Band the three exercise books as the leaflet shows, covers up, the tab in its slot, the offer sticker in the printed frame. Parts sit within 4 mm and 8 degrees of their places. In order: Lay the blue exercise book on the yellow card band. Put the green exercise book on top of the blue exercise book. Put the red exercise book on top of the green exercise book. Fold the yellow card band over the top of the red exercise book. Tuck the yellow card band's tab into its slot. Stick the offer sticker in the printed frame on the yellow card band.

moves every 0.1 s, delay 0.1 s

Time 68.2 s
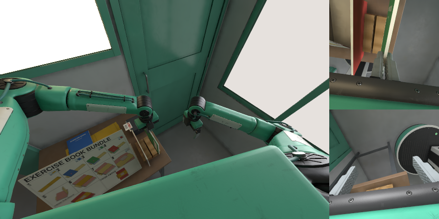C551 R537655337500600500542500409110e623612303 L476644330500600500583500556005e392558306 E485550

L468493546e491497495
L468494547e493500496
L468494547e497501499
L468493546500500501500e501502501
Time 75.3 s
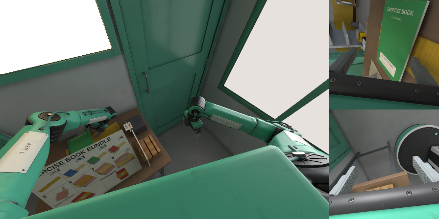C551 R538655337500600500542500409110e623612303 L367679336433547443536588531106e393590299 E485550

L509467505502500498500
L520467510503500496489
L532471518505500494500
L541479522506501493490
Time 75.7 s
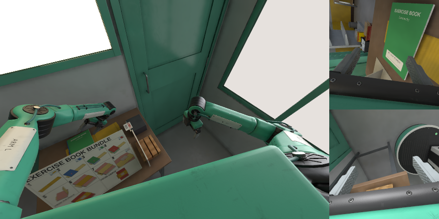C551 R538655337500600500542500409110e623612303 L371668339434551445539586533090e388580300 E485550

L546482525507501492500e516488512
L548483523507501491488e517487512
L548483519507501490500e514489510
L549483515508501489486e510490508
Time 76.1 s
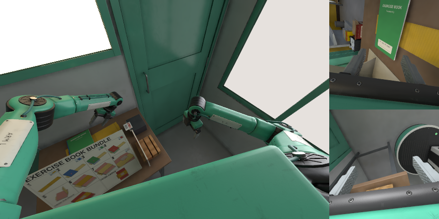C551 R538655337500600500542500409110e623612303 L390660349439563451548578540068e392573304 E485550

L550484511509501489500e507488505
L551485508509501489486e506489504
L552486502509501488500e502489502
L552488495509501487486
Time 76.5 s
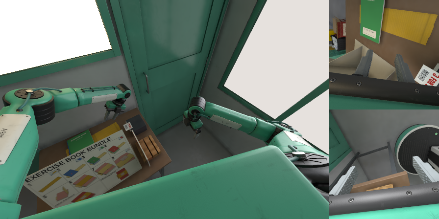C551 R538655337500600500542500409110e623612303 L411653355449577461560564548040e395568306 E485550

L551489487509502486500
L549491481510502486500
L546493474510501486500
L542495468509501487500e485498492
